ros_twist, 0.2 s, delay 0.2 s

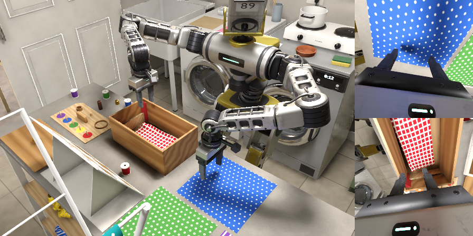R 387 -207 170, 0 0 -100, 100 -2 0, 44. L 422 146 50, 0 0 -100, 100 0 0, 80. Base. Camera 1049 610 852, -57 -56 -59, -67 74 -5

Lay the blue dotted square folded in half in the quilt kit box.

right_twist: {linear: {x: 0.037, y: 0.213, z: -0.001}, angular: {x: 0.00, y: 0.00, z: 0.00}}
right_gripper: {position: 0.044}
left_twist: {linear: {x: 0.001, y: 0.167, z: 0.013}, angular: {x: 0.00, y: 0.00, z: 0.00}}
left_gripper: {position: 0.044}
cmd_vel: {linear: {x: 0.000, y: 0.000}, angular: {z: 0.00}}
